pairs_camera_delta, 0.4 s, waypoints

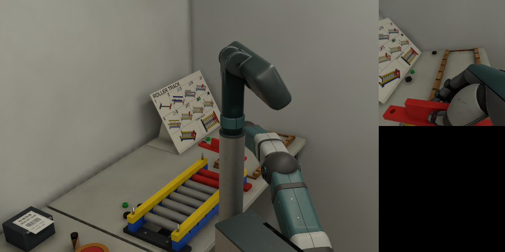R 135 72 1748, -60 44 66, 64 -23 73, 7, tips 16 34 125, 25 55 125, 6 57 125. Base. Camera 955, -2 -91 -41

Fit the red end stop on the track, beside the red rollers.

position x=-1 y=+13 z=+4 rotation rx=+0.2 ry=-0.3 rz=-0.6 grip=-7 thumb thumb_x=+4 thumb_y=+16 thumb_z=-5 index index_x=-3 index_y=-12 index_z=-5 middle middle_x=+0 middle_y=-5 middle_z=-2 | base forward=+0 left=+0 turn_left=+0.0
